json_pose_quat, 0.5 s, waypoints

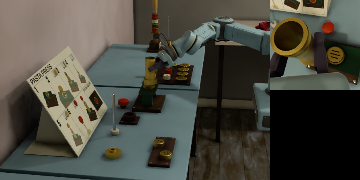R 615 53 188, 84 34 -42, 38 -92 1, 41. Camera 342 1790 727, 18 -92 -34, -98 -18 -2
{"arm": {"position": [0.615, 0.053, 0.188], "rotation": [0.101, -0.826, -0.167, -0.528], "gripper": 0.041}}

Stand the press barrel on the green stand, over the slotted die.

{"arm": {"position": [0.628, 0.009, 0.176], "rotation": [0.100, -0.826, -0.172, -0.527], "gripper": 0.001}}
